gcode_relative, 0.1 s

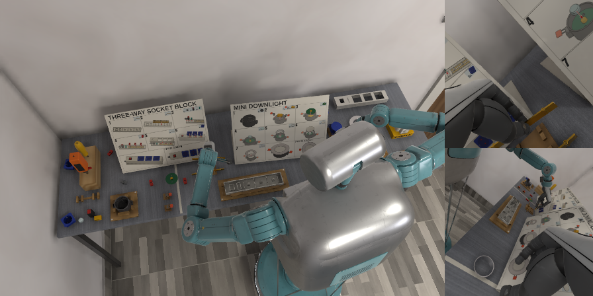R 329 -250 153, 0 1 -100, 34 94 1, 25, tips 15 19 124, 15 75 126, 6 44 74. L 524 266 69, 1 0 -100, -98 22 -1, 0, tips 15 -42 124, 17 -54 125, 6 -44 64. Base. Camera -230 432 1498, 48 -14 -87, -35 -93 -4

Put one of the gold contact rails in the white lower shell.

T1 G91 G1 X0.0 Y0.0 Z0.0 A0.0 B0.0 C0.0 S25.6
T2 G91 G1 X-9.2 Y-22.1 Z8.1 A0.0 B-0.1 C-1.5 S0.0
T2 M100 (middle) 0.0 -1.1 -0.5
